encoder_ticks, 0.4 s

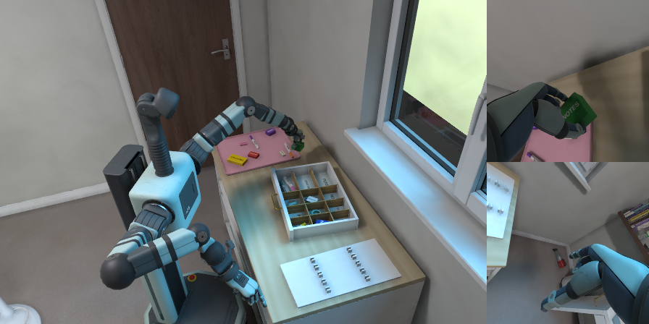R joints 160 64 38 129 72 7 -20, 441 -331 992, 1 0 -100, 97 -25 1, 61, tips 13 -11 103, 12 90 104, 5 37 62, -8 34 55. L joints 130 39 -27 75 16 -11 18, 441 674 860, -1 0 -100, -29 -96 1, 31, tips 11 -9 105, 13 -68 106, 6 -38 53, -8 -36 47. Torso joints 670. Base. Camera 680 -967 2025, -25 76 -60, 96 25 -9
3865,2772,2479,3513,2863,2124,1824,61,13,-11,103,12,90,104,5,37,62,-8,34,55,3525,2493,1739,2899,2234,1925,2257,31,11,-9,105,13,-68,106,6,-38,53,-8,-36,47,670,0,0,2048

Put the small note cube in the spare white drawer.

3866,2773,2479,3513,2863,2124,1824,61,13,-10,103,13,89,104,5,37,62,-8,34,55,3499,2384,1828,2959,2286,1941,2321,16,13,-22,104,14,-55,104,6,-37,54,-8,-37,47,670,0,0,2048
